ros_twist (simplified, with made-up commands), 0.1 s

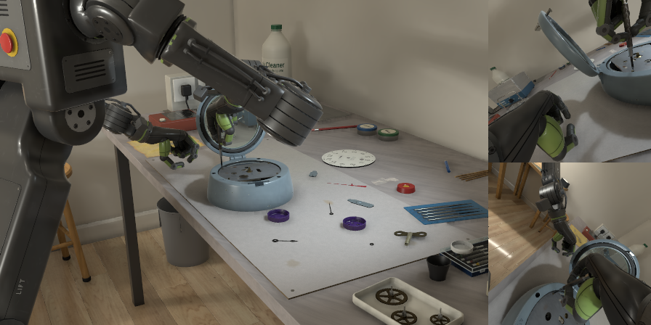R 412 -77 120, 8 8 -99, 36 93 10, 0, tips 17 35 106, 19 53 108, 6 45 62, -10 43 56, -22 42 50. L 450 78 26, 22 -29 -93, -91 29 -31, 3, tips 17 -34 107, 18 -60 107, 6 -43 74, -10 -40 66, -21 -39 59. Base. Camera -620 -997 554, 73 60 -33, 62 -78 -4

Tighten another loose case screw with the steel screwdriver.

right_twist: {linear: {x: 0.000, y: 0.000, z: 0.000}, angular: {x: 0.00, y: 0.03, z: 1.71}}
right_gripper: {position: 0.000}
right_thumb: {thumb_x: 0.000, thumb_y: 0.000, thumb_z: 0.000}
right_index: {index_x: 0.000, index_y: 0.000, index_z: 0.000}
right_middle: {middle_x: 0.000, middle_y: 0.000, middle_z: 0.000}
right_ring: {ring_x: 0.000, ring_y: 0.000, ring_z: 0.000}
right_little: {little_x: 0.000, little_y: 0.000, little_z: 0.000}
left_twist: {linear: {x: 0.000, y: 0.000, z: 0.000}, angular: {x: 0.00, y: 0.00, z: 0.00}}
left_gripper: {position: 0.003}
left_thumb: {thumb_x: 0.000, thumb_y: 0.000, thumb_z: 0.000}
left_index: {index_x: 0.000, index_y: 0.000, index_z: 0.000}
left_middle: {middle_x: 0.000, middle_y: 0.000, middle_z: 0.000}
left_ring: {ring_x: 0.000, ring_y: 0.000, ring_z: 0.000}
left_little: {little_x: 0.000, little_y: 0.000, little_z: 0.000}
cmd_vel: {linear: {x: 0.000, y: 0.000}, angular: {z: 0.00}}
